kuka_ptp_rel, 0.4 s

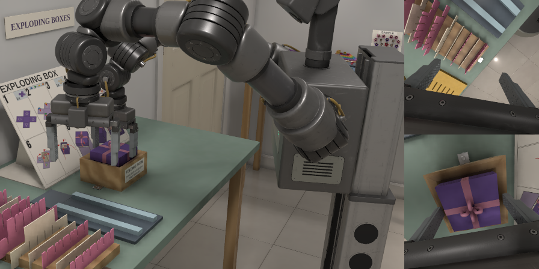R joints 114 -6 -117 70 -70 32 97, 576 -5 90, 0 0 -100, 94 -34 0, 110. L joints 140 32 -138 86 -77 41 -138, 544 379 232, 1 0 -100, -100 -3 0, 110. Torso joints 640. Base. Camera 261 1300 653, 5 -93 -36, -100 -7 5

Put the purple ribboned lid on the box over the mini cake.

R: PTP_REL {A1 8.77, A2 -1.14, A3 1.01, A4 3.21, A5 -0.36, A6 7.29, A7 3.73}
L: PTP_REL {A1 -0.04, A2 0.10, A3 0.04, A4 0.13, A5 0.06, A6 -0.11, A7 0.10}
